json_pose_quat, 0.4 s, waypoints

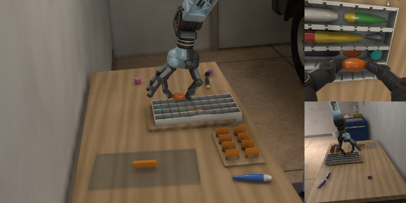R 557 -201 83, 17 -7 -98, 91 -38 18, 46, tips 0 -38 176, 30 105 171, 0 31 178, -30 105 171. Camera 1320 1208 723, -39 -84 -38, -89 45 -7
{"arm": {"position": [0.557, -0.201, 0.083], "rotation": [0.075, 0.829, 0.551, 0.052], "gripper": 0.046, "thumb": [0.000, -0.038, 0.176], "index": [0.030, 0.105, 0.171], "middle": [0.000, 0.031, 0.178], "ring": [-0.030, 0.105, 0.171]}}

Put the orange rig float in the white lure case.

{"arm": {"position": [0.557, -0.201, 0.053], "rotation": [0.074, 0.827, 0.556, 0.050], "gripper": 0.032, "thumb": [0.000, -0.034, 0.175], "index": [0.030, 0.106, 0.170], "middle": [0.000, 0.024, 0.176], "ring": [-0.030, 0.105, 0.170]}}
